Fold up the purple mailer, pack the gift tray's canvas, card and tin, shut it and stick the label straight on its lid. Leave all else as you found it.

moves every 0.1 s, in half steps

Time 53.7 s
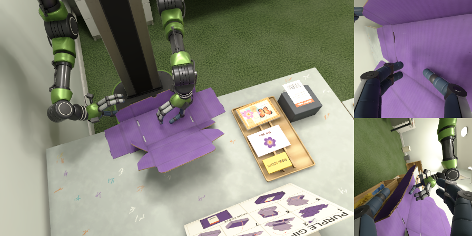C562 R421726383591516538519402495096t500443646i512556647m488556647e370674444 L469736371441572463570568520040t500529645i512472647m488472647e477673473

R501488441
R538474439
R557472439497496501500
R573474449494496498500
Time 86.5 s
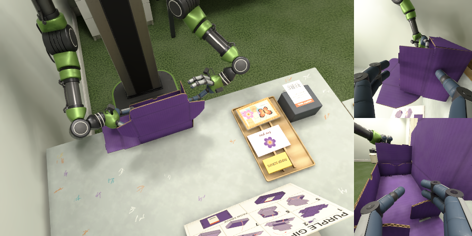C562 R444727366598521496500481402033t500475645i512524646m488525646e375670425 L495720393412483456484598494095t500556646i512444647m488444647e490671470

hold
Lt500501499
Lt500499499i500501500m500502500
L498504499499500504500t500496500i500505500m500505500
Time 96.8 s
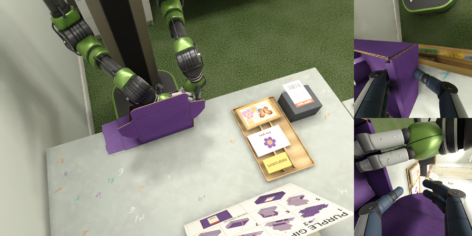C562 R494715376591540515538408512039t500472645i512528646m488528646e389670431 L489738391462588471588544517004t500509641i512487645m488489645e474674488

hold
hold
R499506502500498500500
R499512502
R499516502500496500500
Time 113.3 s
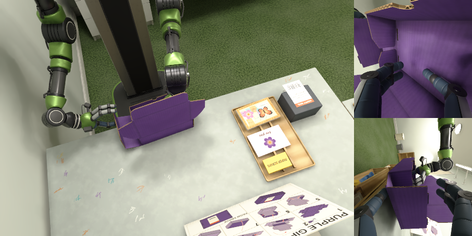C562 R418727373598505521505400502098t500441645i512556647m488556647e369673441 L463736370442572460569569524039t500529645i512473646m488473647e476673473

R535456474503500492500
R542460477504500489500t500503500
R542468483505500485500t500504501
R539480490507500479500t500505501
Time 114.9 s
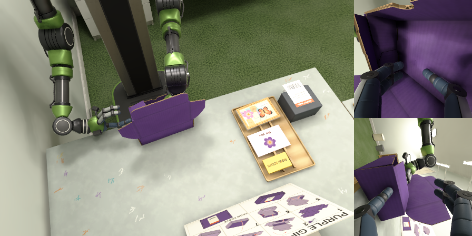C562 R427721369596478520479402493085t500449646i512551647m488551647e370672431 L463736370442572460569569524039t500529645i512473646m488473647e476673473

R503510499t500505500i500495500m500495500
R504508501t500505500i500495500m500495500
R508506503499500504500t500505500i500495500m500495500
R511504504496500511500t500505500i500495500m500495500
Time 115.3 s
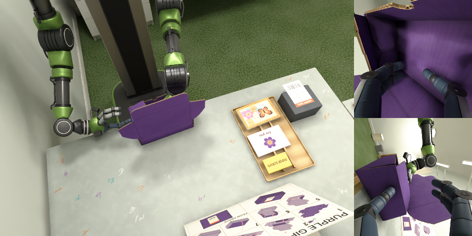C562 R427722369596479520480402493074t500454645i512546647m488546646e370671429 L463736370442572460569569524039t500529645i512473646m488473647e476673473

R517502506489502530500t500505500i500495500m500495500
R526500509482504553500t500505500i500495500m500495500
R535498514473506577500t500505500i500495500m500495500
R541500516464508598500t500505500i500495500m500495500
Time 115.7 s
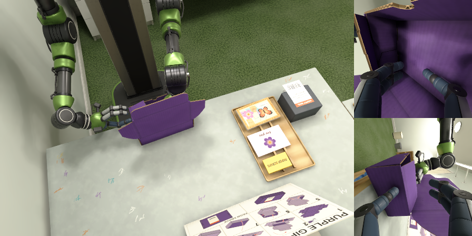C562 R431723370597511519511401503061t500462645i512540647m488540646e370673440 L463736370443572460569568524039t500529645i512473646m488473647e476673473

R543502517457510606500t500505500i500495500m500495500 Lt500529501
R540504514457510599500t500505500i500495500m500495500
R532506511459508587500t500505500i500495500m500495500
R525510507464506574500t500505500i500495500m500495500
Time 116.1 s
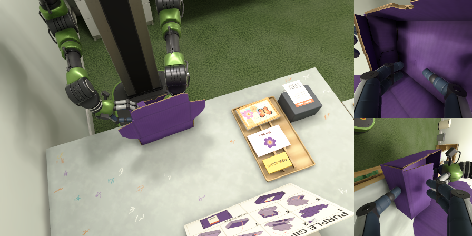C562 R436726373576564506562425522050t500467645i512535647m488535647e369674451 L463736370442572460569569524039t500529645i512473646m488473647e476673473

R520516505466504567500t500499500i500495500m500495500
R518522504466498567500i500495500m500495500
R517528506468492567500i500495500m500495500
R513532505470490562500i500501500m500495500
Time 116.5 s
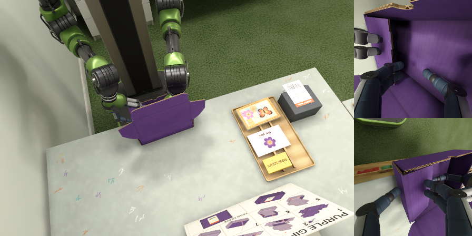C562 R437730373547588493584458535047t500466645i512530647m488529647e370674450 L463736370442571460569569524039t500529645i512473646m488473647e476673473

R509534503477492553500m500495500
R504534499482496545500i500502500m500495500
R503532499488500536500m500495500
R499530497491502531500t500505499i500495499m500496499
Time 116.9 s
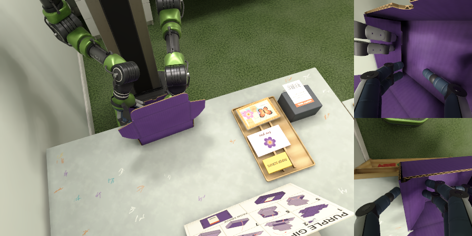C562 R438735373524596484590484540046t500466645i512533647m488525646e375673446 L463736370442571460569569524039t500529645i512473646m488473647e476673473

R497526497496504524500
R495518496t500506499m500497499
R493514495502502507500t500504500i500497500m500497500
R493508495504500499500t500503500i500497500m500497500
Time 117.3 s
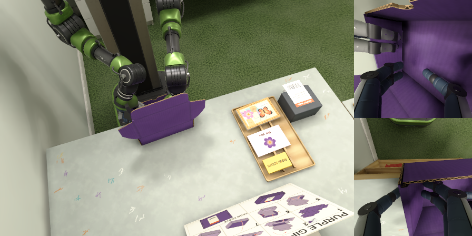C562 R437737373516597482592492539036t500472644i512528646m488523645e378673444 L463736370442571460569569524039t500529645i512473646m488473647e476673473

R493508495505500498500t500503500i500497500m500497500
R493506495506500496500i500497500m500496500
R493506495504500495500t500502500i500497500
R489506494504498495500t500503500i500496500m500495500
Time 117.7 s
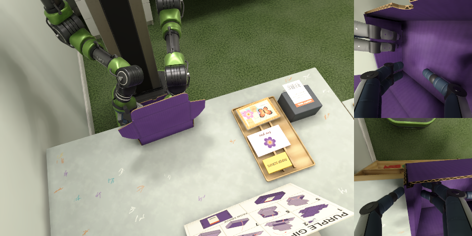C562 R436738372519597485591488539032t500474644i512526646m488522646e377673444 L463736370442571460569569524039t500529645i512473646m488473647e476673473

R487508494504498495500t500504499i500496499m500494499
R489506494t500505499i500495499m500493499
Rt500505499i500494499m500492498
Rt500505499i500493499m500490498
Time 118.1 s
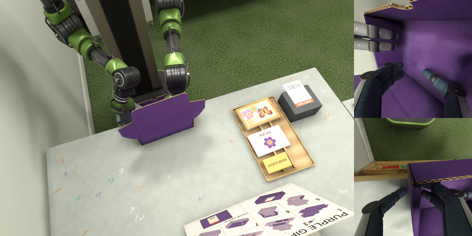C562 R435738372521597487591486540026t500480643i512525646m488522646e376673444 L463736370442571460568569524039t500529645i512473646m488473647e476673473

R495504496501500496500t500504499
R493504495506498487500t500503499i500492498m500489497
R491502495512496477500t500503499i500492498m500489497
R489502494514494471500t500503499i500491498m500488497
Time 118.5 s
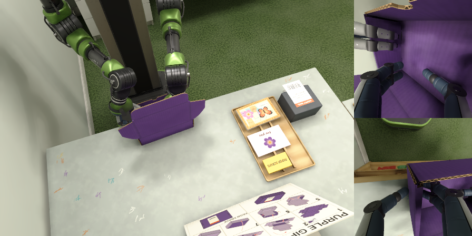C562 R435739372529595491588477540022t500483642i512524646m488521646e375673445 L463736370442571460568569524039t500528645i512473646m488473647e476673473

R489500494516494467500t500503499i500491497
R489500494516494467500t500505499i500488497m500484496
R491498495514494471500t500506499i500486496m500483495
R493498495509496480500m500482494
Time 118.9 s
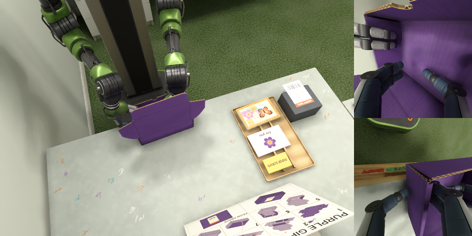C562 R435739372545589500581459541020t500486642i512524647m488521648e372674447 L463736370442571460568569524039t500528645i512473646m488473647e476673473

Rt500506498i500485495m500481493
Rt500507498i500484495m500480493
Rt500507497m500480492
Rt500508497i500483494m500479492
Rt500509497
Rt500509496i500482493m500478491
hold
Rt500511496i500481493m500477491
R494496498500500500500t500511496i500480493m500476490 Lt500530501
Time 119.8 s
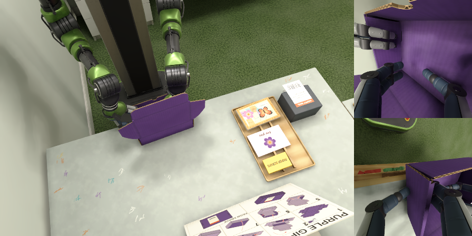C562 R435739372547588501580456541018t500486642i512523647m488521648e372674448 L463736370442571460568569524039t500528645i512473646m488473647e476673473

R494496498497502508500
R496498499492504518500t500513495i500479492m500475489
R498498499486506527500
R500500500485508531500t500514493i500478491m500474488
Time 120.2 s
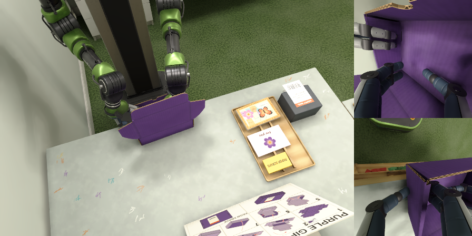C562 R435739372539592496585467541018t500486642i512522647m488520647e373674447 L463736370442571460568569524039t500528645i512473646m488473647e476673473

R500500500484508533500
R498502499484508533500t500517492i500478492m500474489
R496504499488506528500
Rt500519490m500474489
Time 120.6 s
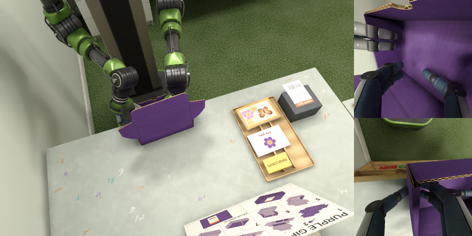C562 R435738372523596487590483540018t500484643i512521645m488519646e376673445 L463736370442571460568569524039t500528645i512473646m488473647e476673473

Rt500520489
hold
hold
R491506495505498493500
R489504494508496482500
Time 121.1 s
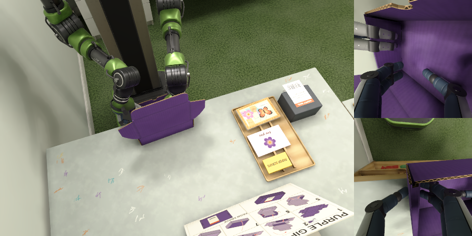C562 R435738372523597488590484540018t500485643i512521645m488519646e376673445 L463736370442571460568569524039t500528645i512473646m488473647e476673473

R487504494514496473500
R487502494515494469500
R487502494515494469500
R489500494512494470500t500519491i500477492m500472488
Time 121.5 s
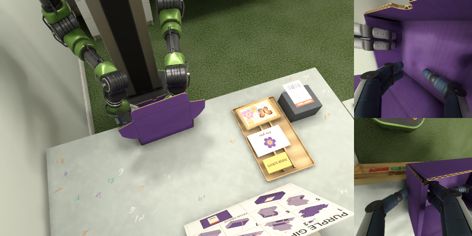C562 R435739372539592497585466541017t500487641i512522646m488520647e373674447 L463736370442571460568569524039t500528645i512473646m488473647e476673473

R491500495510496478500 Lt500531501
Rt500517492i500475490m500471486
hold
hold
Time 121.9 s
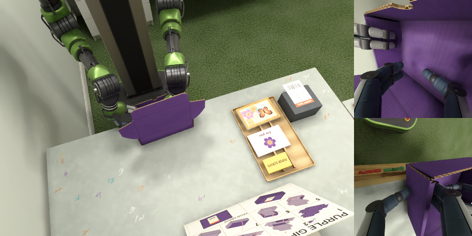C562 R434739372547588501580456541017t500488641i512523647m488520648e372674447 L463736370442571460568569524039t500529645i512473646m488473647e476673473

hold
Rt500515493m500470485
R494496498501500498500
R494494498502500494500
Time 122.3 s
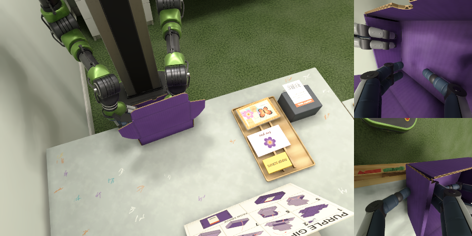C562 R434739372548588501580456541016t500488641i512522647m488519647e372674448 L463736370442571460568569524039t500528645i512473646m488473647e476673473

R495494496505498491500
R497492497506498487500
R497492497506498487500t500516493i500482492m500476488
R499490497505498487500t500519491i500484493m500477489
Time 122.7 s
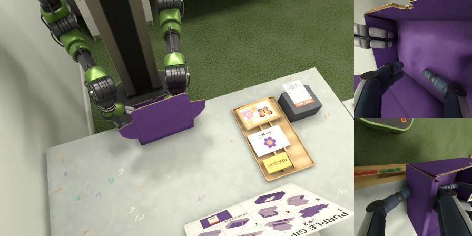C562 R434739372552585504577450540005t500489640i512511644m488510644e372674448 L463736370442571460569569524039t500528645i512473646m488473647e476673473

R499490497504498489500t500519491i500488495m500480491
Rt500519491i500487495
Rt500520491m500479490
Ri500486494m500479489
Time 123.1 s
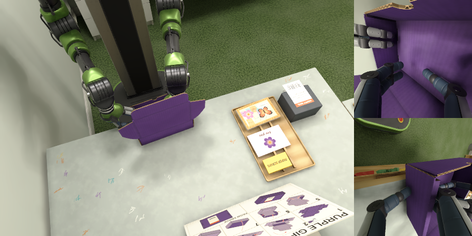C562 R434738371555583506575447540005t500489642i512511645m488510646e371674448 L463736370442572460569569524039t500529645i512473646m488473647e476673473

hold
Rt500522489i500484493m500477488 Lt500531500
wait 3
R501496503495502509500 L496472501499500504500
R501498503492504518500 L485428495498498512500
R499500502492504518500 L464398477491500531500t500528500
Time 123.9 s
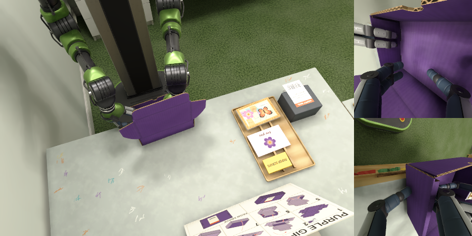C562 R434738371552585504577451541004t500489642i512511645m488510646e371674448 L462733370441570460567570524056t500546647i512473646m488473647e476673474

L440390458485502548500t500512499
L420402445481504555500t500481500
L410422441482504553500t500473500
L406458446487504538500t500475499
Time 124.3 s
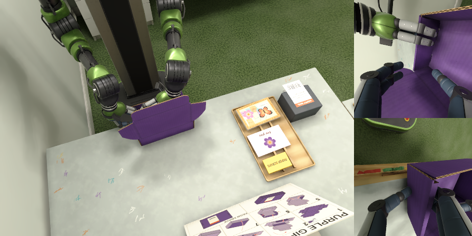C562 R434738371548588501580456541004t500490642i512511646m488510646e372674448 L451716362425549456546587517053t500543646i512473646m488473647e476673470

L411488458
L435504475t500494499
L463506489
Lt500499500
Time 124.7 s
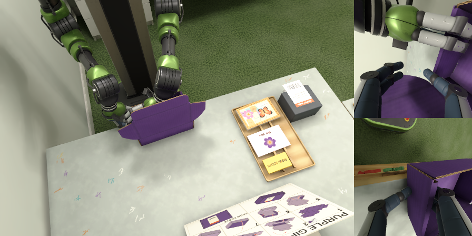C562 R434738371548588501580456541004t500490642i512511646m488510646e372674448 L439715356420540455538591514040t500530645i512473646m488473647e475672465

L497500501
hold
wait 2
R499498502
R497498503 L501500504
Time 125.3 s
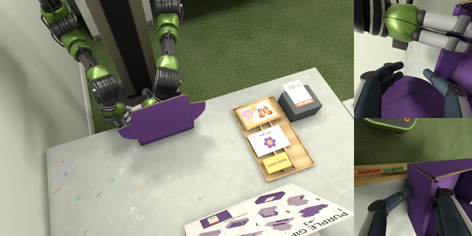C562 R434738371548588501580456541004t500490642i512511646m488510646e372674448 L438715356420540455538591514040t500529645i512473646m488473647e475672465

L502498505
hold
hold
hold
L499506502500502500500
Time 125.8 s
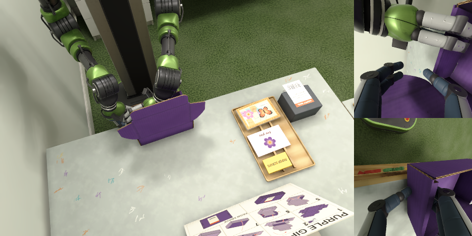C562 R434738371548588501580456541004t500490642i512511646m488510646e371674448 L439715356420540455538591514040t500529645i512473646m488473647e475672465

L497512501500504500500
L497516501
R499498502499500502500 L499516502
R501498503495502509500 L501516503
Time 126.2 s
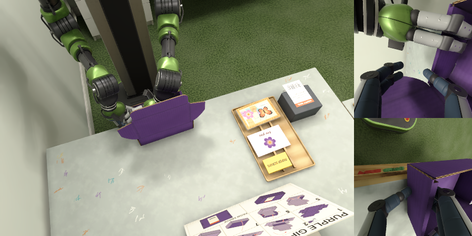C562 R434738371548588501580456541004t500490642i512511646m488510646e371674448 L439717356419540457538591513040t500529645i512473646m488473647e475672464

R503498503492504518500i500485493m500476487 L501514503
R505500504488506523500 L501514503
R505500504486506527500 L501514503
R503500503486506527500 L501516503
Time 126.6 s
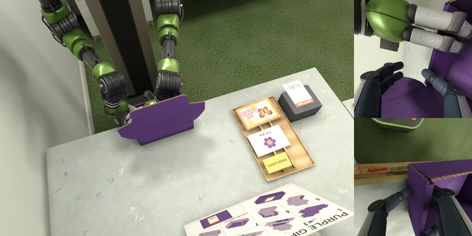C562 R434738372537593495585468541003t500489642i512511645m488509646e373674447 L439719356419540457538591513036t500525644i512473646m488473647e475672464

R503502503488506528500 L501518503t500505501
R503502503488506528500 L501516503t500507502
R503502503489506526500 Lt500510503
R503502503491504520500t500522488i500487495m500478488 L499510502t500513503
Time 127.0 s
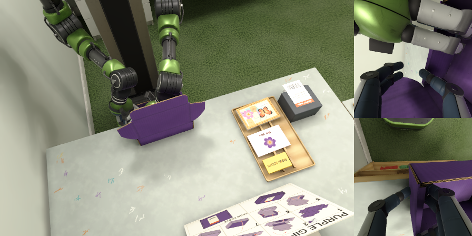C562 R434739372522597488591484540003t500489642i512510645m488508645e376673445 L439721357419540457538591513031t500520643i512473646m488473647e475672464

Lt500515504
Lt500517504
Lt500519504
Lt500521503
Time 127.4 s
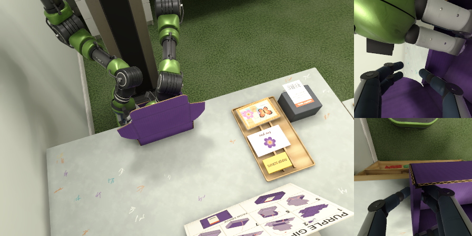C562 R434739372517597485592490539003t500489642i512510645m488508645e377673444 L440720357419540457538591513031t500521644i512473646m488473647e475672464

Lt500522503
Rt500523486i500488495 Lt500524503
L501496503t500531502i500493500m500493500
L509470505t500543499i500485500m500485500
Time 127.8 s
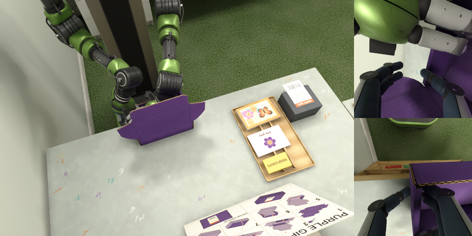C562 R434739372517597485591490539003t500489642i512510645m488508645e377673444 L439719357419540457538592513039t500526645i512470646m488470647e475672464

L526454511t500555494i500478500m500478500
L552454522t500560488i500473500m500473500
L571458533492512493500t500536492i500475500m500475500
L581460547480530478500t500500502
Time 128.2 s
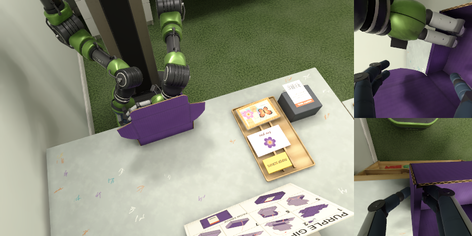C562 R434739372517597486591490539003t500489642i512510645m488508645e377673444 L448712360419541458541591510126t500585637i512441647m488441647e476672467

R495500490500502500500 L583462554467552461500t500484507
R490500467 L580464557460570446500t500483507
R485500446 L578464555457580434500
R483500433500502500500 L577462552458586426500
